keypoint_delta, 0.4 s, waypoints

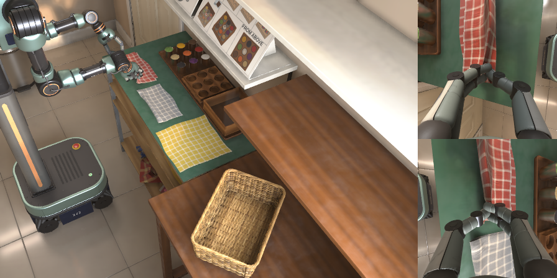R -318 1440 1640, 16 83 53, 78 -43 45, 0, tips 0 -4 143, 12 1 144, -12 7 146. L -419 1439 1816, 53 84 -12, -78 43 -45, 0, tips 0 6 144, 12 0 143, -12 -7 146. Base. Camera 1484, 2 76 65, 100 -3 0

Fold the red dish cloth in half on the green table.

R483512490504499503504498502t500508496i500495498m500490496 L483513490504499501503498501t500488494i500504498m500512495 B500500500
